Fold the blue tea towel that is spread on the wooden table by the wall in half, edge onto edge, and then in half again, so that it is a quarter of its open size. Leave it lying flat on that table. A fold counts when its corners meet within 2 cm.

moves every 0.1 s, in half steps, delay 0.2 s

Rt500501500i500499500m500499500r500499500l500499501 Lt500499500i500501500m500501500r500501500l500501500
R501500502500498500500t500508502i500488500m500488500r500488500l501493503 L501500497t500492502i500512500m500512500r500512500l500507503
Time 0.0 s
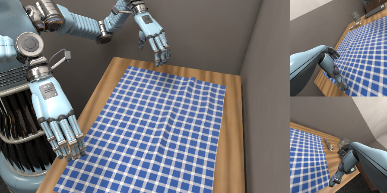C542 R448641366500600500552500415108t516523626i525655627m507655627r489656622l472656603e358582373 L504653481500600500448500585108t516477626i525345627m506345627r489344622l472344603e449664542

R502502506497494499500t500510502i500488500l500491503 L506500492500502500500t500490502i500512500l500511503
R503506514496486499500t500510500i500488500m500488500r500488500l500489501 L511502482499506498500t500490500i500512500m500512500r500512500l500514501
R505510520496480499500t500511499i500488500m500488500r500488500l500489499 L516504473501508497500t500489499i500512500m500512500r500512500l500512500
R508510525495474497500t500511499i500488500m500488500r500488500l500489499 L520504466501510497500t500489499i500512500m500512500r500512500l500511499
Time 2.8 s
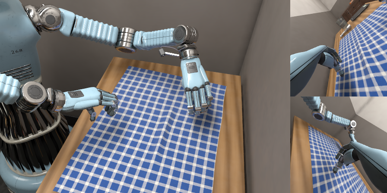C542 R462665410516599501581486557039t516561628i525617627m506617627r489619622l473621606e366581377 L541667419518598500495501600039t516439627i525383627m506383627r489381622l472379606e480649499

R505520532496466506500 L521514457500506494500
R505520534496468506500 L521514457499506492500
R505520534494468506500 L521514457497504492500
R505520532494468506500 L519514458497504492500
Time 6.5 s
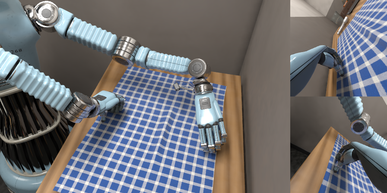C542 R464684428502600500541499591032t516566626i525615626m506614627r489615622l473617606e392595395 L552684396529596494506505600033t516435627i525385627m506386627r489385622l472383606e481644472

Rt500504500m500495500r500495500l500495500 Lt500495500i500505501m500505500r500505500l500505500
Rt500505500m500495500r500495500l500495500 L501506504503500501500t500494499i500505500m500505500r500505500l500505500
Rt500501500m500495500r500495500l500495500 L501506504i500505500m500505500r500505500l500505500
R500508500t500499501m500495500r500495500l500495500 Li500505500m500505500r500505500l500505500
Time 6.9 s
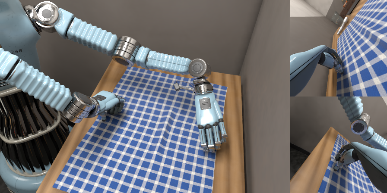C542 R464684427502600500541499591023t516571627i525615627m506608627r489608622l472610606e392595395 L552683396528596494506504600020t516428627i525389627m506393627r489392622l472390606e481644471

Rm500495500r500495500l500495500 Lt500499500i500505500m500505500r500505500l500505500
Rm500495500r500495500l500495500 Li500505500m500505500r500505500l500505500
Rm500495500r500495500l500495500 Lm500505500r500505500l500505500
Rm500495500r500495500l500495500 Lt500496500i500504501m500505500r500505500l501505500
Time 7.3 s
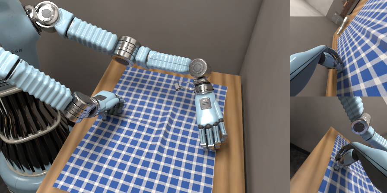C542 R464684427502600499541500591021t516571628i525615627m506602627r489602623l472604606e392595396 L552683396528596494506504600012t517425626i525394627m506399627r489398623l472396606e481644471

R498510501i500501500m500495500r500495500l500495500 Li500504501m500505500r500505500l501506500
Rm500495500r500495500l500495500 Lt500498500i500505500m500505500r500505500l500505500
Rm500495500r500495500l500495500 Lt500501500i500505500m500505500r500505500l500505500
Rm500495500r500495500l500495500 Lt500494498i500505500m500505500r500505500l500505500
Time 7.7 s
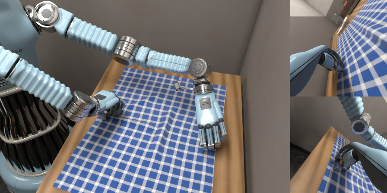C542 R464683427502600499541501591020t516570628i525615627m506597627r489597623l472598606e392594396 L552683396528596494506504600004t517422627i525397627m506405627r489404623l473402606e481644471

Rm500495500r500495500l500496500 Lt500494498i500505500m500505500r500505500
Rt500502500m500500499r500504500l500502500 Lt500495499i500505500m500503500
Rt501512497i500495500m500499499r500507500l500508500 Li500505501
Rt501518494i499491499m500497499 L501506504t500498499i500505500
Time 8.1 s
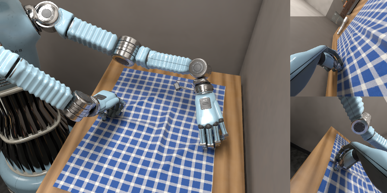C542 R464684427502600499541501591017t516570628i525616627m506592627r489592623l472594606e392594396 L552683396528596495506504600000t517418625i525403627m506409628r489410623l472407606e481644471

Rt502521492i499488498m500495498 Lt500497499i500505501
Rt501515494m499495499l501500500 Lt500501500i500505500
Ri500494500m499493498r500499500 Lt500496499i499502500m500502499
Lt501489496i498505498m500504498
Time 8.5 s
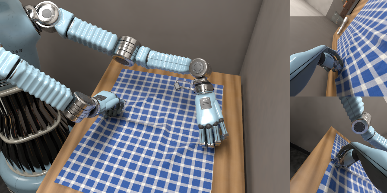C542 R464684427502600499541500591000t517583624i524605625m507594627r489599623l472601606e392595395 L552683397528596495506504600000t517419626i525408627m506409628r489410622l472407606e481644471

Rt501510496l500499500 Lt501483493i498508497m500506498
Rr500499500 Li498509497m499506498
Lt502484493i498511497
Rt501512495i499496500m500490498r500498500l500498500 Lt502484492i497512497m499507497
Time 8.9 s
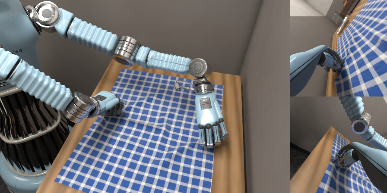C542 R464684427502600499541500591000t517584625i524604626m506594627r489598623l473600606e392595395 L552683397528596495506504600000t516415624i525408627m507409628r489410622l472407606e481644471

hold
Rr500498500
Rt500513494i499495499r500498500l500498500
R498506501t500514494
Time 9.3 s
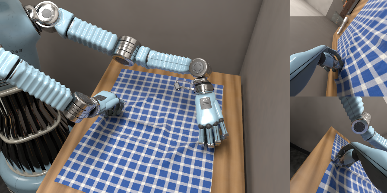C542 R464684427502600499541500591000t518584625i524604626m508594627r489595622l473598606e392595395 L552683397528596495506504600000t516414624i526409627m506410628r489410622l472407606e481643471

hold
hold
Rt500517492i500492499r500496500l500496500
Ri500491499
hold
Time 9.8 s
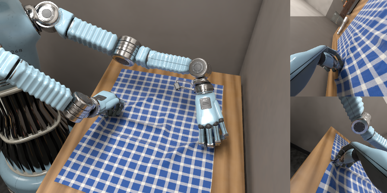C542 R464684427502600499541500591000t518584625i524603626m508594627r489593622l472596606e392595395 L552683397528596495506504600000t516414624i526409627m507410628r489410622l472407606e481643471

hold
hold
hold
hold
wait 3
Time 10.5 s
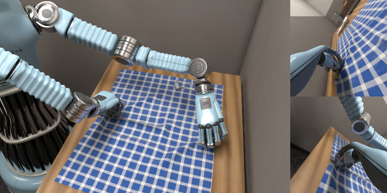C542 R464684427502600499541500591000t518584625i525601626m508594628r489590622l472593606e392595395 L552683397528596495506504600000t516414624i526409627m507410628r489410622l472407606e481643471

hold
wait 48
L501500502
L501494502501498502500t501492497i498505499m500501499r500495501l499495501
L499484504501498504500t500508502i501490500m500489500r500485501l499487502
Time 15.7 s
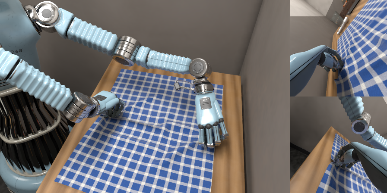C542 R464684427502600499541500591000t518584625i525601626m508594627r489590622l472593606e392595395 L552683397528596495506504600000t516414624i526409627m507410628r489410622l472407606e481643471

L500476506502498506500t500521504i501478501m501475500r500479501l498477500
L498476507501496508500t500525503i500479500r500477499l500482500
L498480507502492512500i500482500m500483500l501487499
L499486511503492514500t499514500i498491499m499493499r500491499l502492499
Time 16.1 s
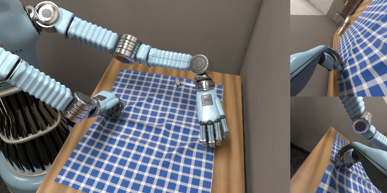C542 R464684427502600499541500591000t518584625i525601626m508594627r489590622l472593606e392595395 L552679398522597497503503600031t516434628i526388628m507386628r489386623l471385608e482641472

L499492511501494515500t500504500
L499498509500494513500t500504499r500499500
L498498507501494510500t501497498l500499499
L498498507501496510500
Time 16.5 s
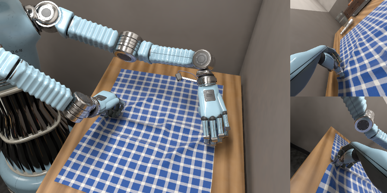C542 R464684427502600499541500591000t518584625i525601626m508594628r489590622l472593606e392595395 L551677400513599498497502600046t516444628i525381627m506381627r489380623l473378607e483638471

L500498506501496508500
hold
L501500502501498502500
hold
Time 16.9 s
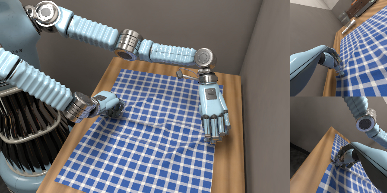C542 R464684427502600499541500591000t518584625i525601626m508594628r489590622l472593606e392595395 L551677401508600499494501600043t516440627i525381627m506381627r489380623l472378606e483637471

hold
L499502503500502500500
L499508503499504498500
L499516503499504496500
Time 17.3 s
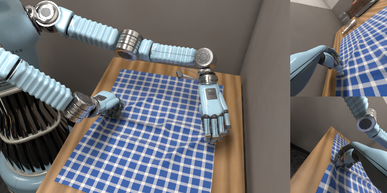C542 R464684427502600499541500591000t518584625i525601626m508594628r489590622l472593606e392595395 L551677402507600499495501600042t516440627i525381627m506381627r489380623l472378606e483636471

L499524503498506494500
L501526502
L500524500
L498516501
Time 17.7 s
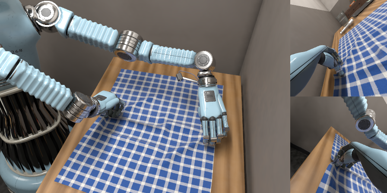C542 R464684427502600499541500591000t518584625i525601626m508594628r489590622l472593606e392595395 L551682402510599498498502600042t516440627i525381627m506381627r489380623l472378606e483638471

L500510500
L500508500
hold
hold
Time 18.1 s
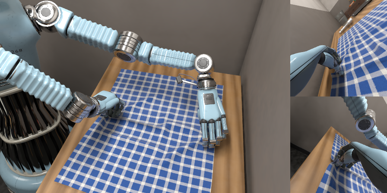C542 R464684427502600499541500591000t518584625i525601626m508594628r489590622l472593606e392595395 L551684402510599498498503600042t516440627i525381627m506381627r489380623l472378606e483638470

Lt500495499i500505500m500505500r500505500l500505500
hold
Lt500495499m500505500r500505500l500505500
Lt500495500i500505500m500505500r500505500l500505500
Lt500495501m500505500r500505500l500505500
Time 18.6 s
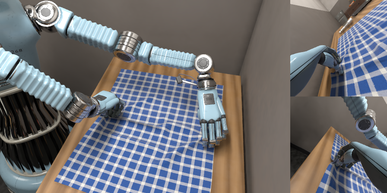C542 R464684427502600499541500591000t518584625i525601626m508594628r489590622l472593606e392595395 L551684402510599497498503600033t516434627i525385627m506386627r489385623l472383606e483638470

Lt500495500i500505501m500505500r500505500l500505500
Lt500494499i500505500m500505500r500505500l500505500
Lm500505500r500505500l500505500
Li500505500m500505500r500505500l500505500
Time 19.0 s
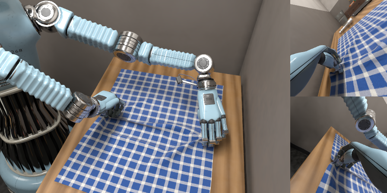C542 R464684427502600499541500591000t518584625i525601626m508594628r489590622l472593606e392595395 L551684402510599497498503600022t516429627i525390627m506392627r489391623l472389606e483638470

Lt500499500i500504501m500505500r500505500l500505500
Li500504501m500505500r500505500l500505500
Li500504501m500505500r500505500l500505500
Lt500499500i500505500m500505500r500505500l500505500
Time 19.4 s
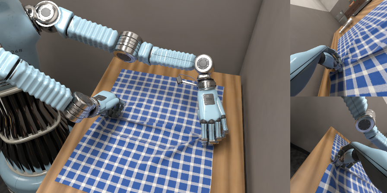C542 R464684427502600499541500591000t518584625i525601626m508594628r489590622l472593606e392595395 L551684402510599497498503600012t516425627i525395627m506399627r489398623l472396606e483638470

Lt500495500i500505500m500505500r500505500l501505500
Li500505500m500505500r500505500l501505500
Lt500499499i500505500m500505500r500505500l500505500
Lt500499499i500505500m500505500r500505500l500505500
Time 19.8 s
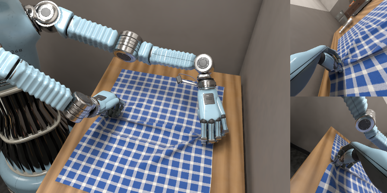C542 R464684428502600499541500591000t518584625i525601626m508594628r489590622l472593606e392595395 L551684402510599498498502600004t516423627i525400627m506405627r489404623l473402606e483638470

Lt500494498i500505500m500504500r500504500
Lt500494499i500505500m500503500
Lt500498500i500500501m500501500
Lt501492497i499504499m500504498
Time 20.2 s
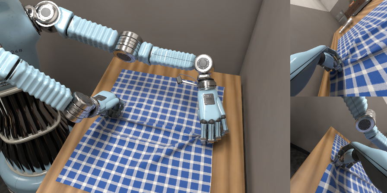C542 R464684427502600499541500591000t518584625i525601626m508594628r489590622l472593606e392595395 L551684402510599497498503600001t516423627i525405627m507408628r489409623l472407606e483638470

Lt502484495i498508498m499507498
Lt502480492i498511496m499508497
Lt502477491i497514496m499509497
Li497513497
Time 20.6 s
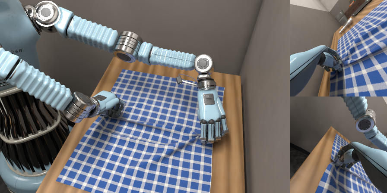C542 R464684427502600499541500591000t518584625i525601626m508594628r489590622l472593606e392595395 L551684402510599497498503600000t516422626i525406626m506407628r489410623l472407606e483638470

hold
hold
hold
hold
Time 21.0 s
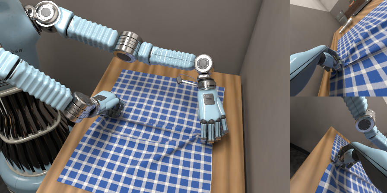C542 R464684427502600499541500591000t518584625i525601626m508594628r489590622l472593606e392595395 L551684402510599497498503600000t515421626i524407627m506406628r489410623l472407606e483638470

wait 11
R497498499 L498498501
R494484496500500500500 L497484497499500498500
R493464492502502499500t500517491 L495464491
R492444488504502499500i498493498 L492444488497500497500t503480492i499511497
R489428485504502499500 L487426481496502495500t502484494i499508498m500509497
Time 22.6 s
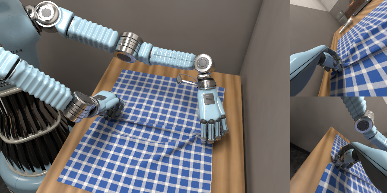C542 R463682427502600500542500591000t518585625i525601626m508595628r489590622l472593606e391592395 L551682401511599497498503600000t515422626i524408627m506405628r489410623l472407606e483639472

R489416480504504499500 L486416477494502496500t502487496i499506499m500508498
R486410477506504498500 L484410472492500494500
R484410472506504498500 L483410468492500494500
R481412468506502498500 L480412465492502494500
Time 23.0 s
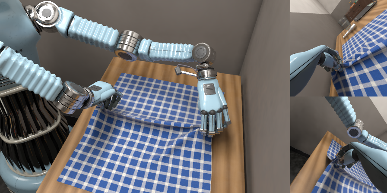C542 R461665423503600502544496590000t518585625i524600626m508594628r489590622l472593606e384580393 L549665397514599494499506600000t516422627i525408627m508406628r489410623l472407606e483637473

R480416467505502496500 L478414461490504495500
R479420463504504494500 L474418456490504495500
R476420460504504494500 L473422452490504495500
R475422458504504494500 L472424448488506496500
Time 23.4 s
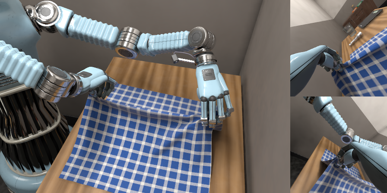C542 R457644415507600506546491588000t518585625i524600626m508594628r489590622l472593606e375571390 L544643387519597486501514599000t516422627i525408627m508406628r489410623l472407606e484632469

R474426456504504494500 L471424446488506496500
R474428454504504494500 L471426446488504496500
R473428452504504492500e463478496 L471428445486504496500
R474432454504506492500 L471434446486506496500
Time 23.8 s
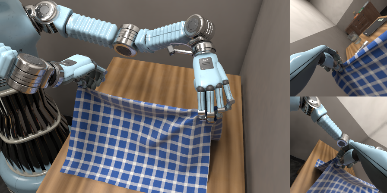C542 R452629406512599509548487586000t518585624i524600626m508594628r489590622l472593606e365565388 L539628376521595478505521598000t516422627i525408627m508406628r489410623l472407606e483625461

R475438458504504492500 L473438450488506496500
R479446463502504495500 L474444456490504495500
R482454466503504495500 L479452463490502497500
R485464475 L483462470491502499500
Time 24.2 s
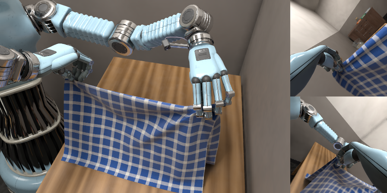C542 R447614397518598511550481584000t518585624i524600626m508594628r489590622l472593606e357562386 L532614364522592469510530595000t516422627i525408627m508406628r489410623l472407606e480618454

R487472479501502497500 L487470475493502498500
R491478486501502497500 L490480482495502497500
R493486492 L492486490
R497494497
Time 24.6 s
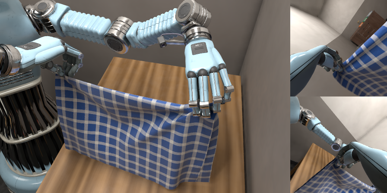C542 R444606391521597512552478583000t518585624i524600626m508594628r489590622l472593606e354562385 L529606357523590463512535593000t516422627i525408627m508406628r489410623l472407606e478614450

L499496498
L500498500
hold
hold
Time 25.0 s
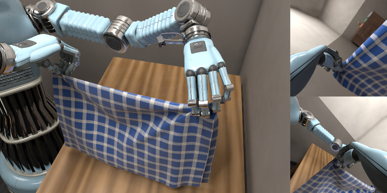C542 R444605390521597512552478583000t518585624i524600626m508594628r489590622l472593606e354562385 L529605356523590463512535593000t516422627i525408627m508406628r489410623l472407606e478613449

hold
hold
hold
hold
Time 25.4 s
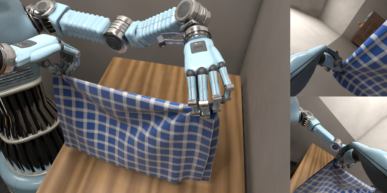C542 R444606390521597512552478583000t518585624i524600626m508594628r489590622l472593606e354562385 L529605356523590463512535593000t516422627i525408627m508406628r489410623l472407606e478613449

hold
hold
hold
hold
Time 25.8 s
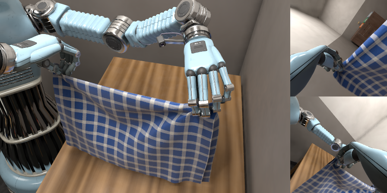C542 R444606390521597512552478583000t518585624i524600626m508594628r489590622l472593606e354562385 L529605356523590463512535593000t516422627i525408627m508406628r489410623l472407606e478613449

hold
hold
hold
hold
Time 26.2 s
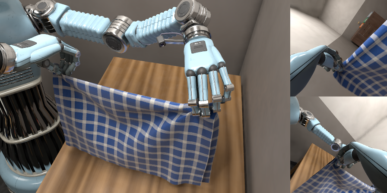C542 R444606390521597512552478583000t518585624i524600626m508594628r489590622l472593606e354562385 L529605356523590463512535593000t516422627i525408627m508406628r489410623l472407606e478613449

hold
hold
hold
hold
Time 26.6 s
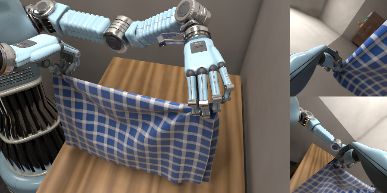C542 R444606390521597512552478583000t518585624i524600626m508594628r489590622l472593606e354562385 L529605356523590463512535593000t516422627i525408627m508406628r489410623l472407606e478613449

hold
hold
hold
hold
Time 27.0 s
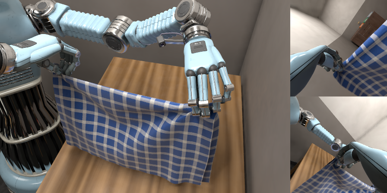C542 R444606390521597512552478583000t518585624i524600626m508594628r489590622l472593606e354562385 L529605356523590463512535593000t516422627i525408627m508406628r489410623l472407606e478613449

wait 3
R498496501 L500502500
R496492501 L500504500
R496486501 L502508499
R496484501t500517492 L502510499
R499486503 L500510500
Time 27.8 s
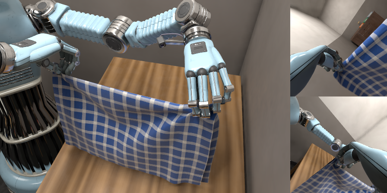C542 R443604390521597512552478583000t518585624i524600626m508594628r489590622l472593606e354561386 L529606356523590463512535593000t516422627i525408627m508406628r489410623l472407606e478614449

R499490503 L498508501
hold
L501500502
hold
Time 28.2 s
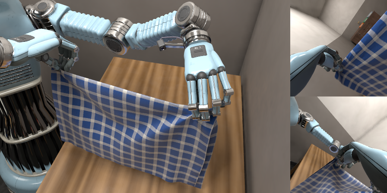C542 R443602390521597512552478583000t518585624i524601627m508595628r489590622l472593606e354561386 L529608356523590463512535593000t516422627i525408627m508406628r489410623l472407606e478615450

hold
hold
hold
R498498501
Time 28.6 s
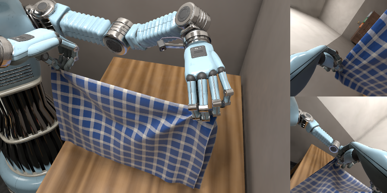C542 R443602390521597512552478583000t518585624i524601627m508595628r489590622l472593606e354561386 L529608356523590463512535593000t516422627i525408627m508406628r489410623l472407606e478615450

hold
R496498501
hold
hold
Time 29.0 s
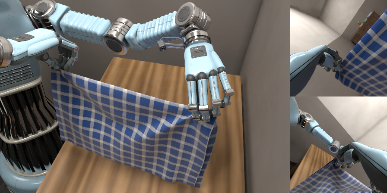C542 R443602390521597512552478583000t518585624i524601627m508595628r489590622l472593606e354561386 L529608356523590463512535593000t516422627i525408627m508406628r489410623l472407606e478615450

hold
hold
hold
hold
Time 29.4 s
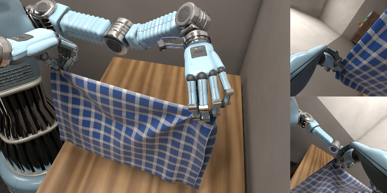C542 R443602390521597512552478583000t518586624i524601627m508595628r489590622l472593606e354561386 L529608356523590463512535593000t516422627i525408627m508406628r489410623l472407606e478615450

hold
hold
hold
hold
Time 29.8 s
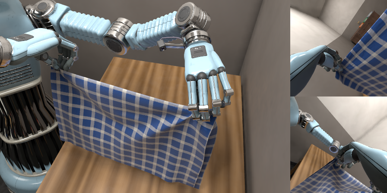C542 R443602390521597512552478583000t518585624i524601627m508595628r489590622l472593606e354561386 L529608356523590463512535593000t516422627i525408627m508406628r489410623l472407606e478615450

R499500504 L501500504
R501502510 L504502507
R504504518 L509504514502500499500
R508508523 L513508519t501486495
R512512528498500501500 L515512526502498499500t501484494i498507498
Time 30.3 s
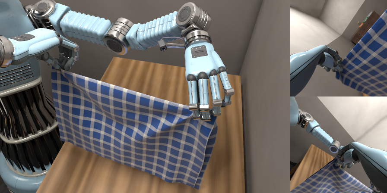C542 R444603392521597512552478583000t518586624i524601627m508595628r489590622l472593606e354560386 L530609358523590464512534593000t516422627i525408627m508406628r489410623l472407606e478615450

R513516533 L518516534504498501500t501483493i498508497m498508497
R517520543498498501500 L520520542504498501500t501481493i498509497m498509497
R520526546498498501500 L520522546504498499500t502480492i498510497
R521532550496498501500e519492519 L523528549504498499500t502479491i498511496m500510496
